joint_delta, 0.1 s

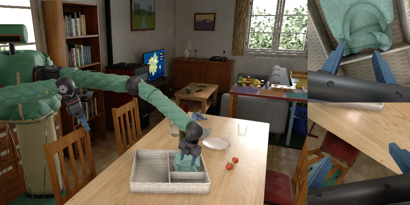R joints 88 -18 -81 74 90 -77 -14, 580 544 344, -10 36 -93, 96 27 0, 108. L joints 80 79 -101 48 98 -88 110, 539 1053 102, -27 -8 -96, 58 78 -23, 53. Torso joints 703. Base. Camera 1749 800 811, -95 6 -30, 6 100 0

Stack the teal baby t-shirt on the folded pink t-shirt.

L495485498479489476417497 B500500500
